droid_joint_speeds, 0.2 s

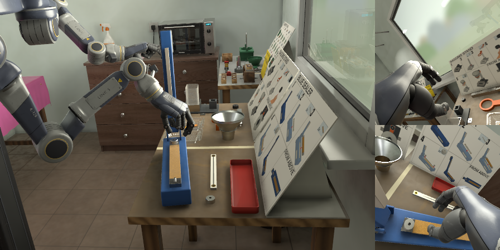R joints -45 28 17 91 -26 -86 41, 510 7 132, 0 15 -99, 96 -27 -4, 37, tips 15 21 124, 24 73 125, 6 73 125, -10 41 66, -22 39 60. L joints 93 99 -130 128 -37 -56 129, 452 379 273, 68 18 -71, -68 -18 -71, 48, tips 15 -15 124, 24 -78 125, 6 -79 125, -10 -40 66, -21 -39 59. Torso joints 635. Base. Camera 511 -1008 554, 3 93 -37, 100 -6 -7

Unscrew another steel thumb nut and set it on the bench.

[-0.38, 0.35, -0.31, -0.64, -0.75, -0.35, 0.74, 0.61, 0.000, 0.000, 0.000, 0.000, 0.000, 0.000, 0.000, 0.000, 0.000, 0.000, 0.000, 0.000, 0.000, 0.000, 0.000, 0.00, 0.00, 0.00, 0.01, 0.00, -0.01, -0.01, 0.50, 0.000, 0.000, 0.000, 0.000, 0.000, 0.000, 0.000, 0.000, 0.000, 0.000, 0.000, 0.000, 0.000, 0.000, 0.000, 0.000, 0.000, 0.000, 0.00]
